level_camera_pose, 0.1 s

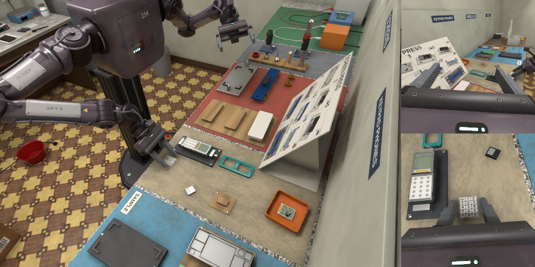R -159 694 537, 58 75 -33, -49 0 -87, 48. L 108 444 871, 6 7 -100, -98 19 -4, 110. Base. Camera 712, -5 73 68, 100 6 0
R460673384558575467451500413048 L527611468506507400402519496110 B500500500

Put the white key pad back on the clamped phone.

R460673384558575467451500413032
